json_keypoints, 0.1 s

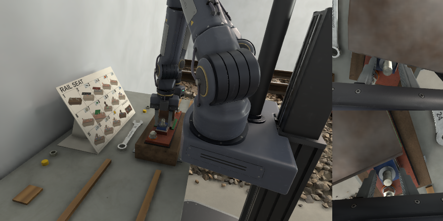R 319 -179 128, 0 0 -100, 98 -18 0, 42. L 291 -18 128, 0 0 -100, -94 -34 0, 42. Base. Camera 28 649 514, 32 -85 -42, -92 -39 8
{"right": {"points": [319.3, -179.6, 248.0, 289.1, -174.0, 128.0, 349.7, -184.9, 128.0]}, "left": {"points": [290.7, -17.6, 248.0, 261.7, -28.1, 128.0, 319.6, -7.1, 128.0]}, "base": [0.0, 0.0, 0.000]}

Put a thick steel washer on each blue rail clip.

{"right": {"points": [319.6, -179.8, 253.9, 289.3, -174.0, 133.9, 350.0, -185.0, 133.9]}, "left": {"points": [290.9, -17.3, 253.4, 261.9, -28.1, 133.4, 319.8, -7.0, 133.4]}, "base": [0.0, -0.1, 0.000]}
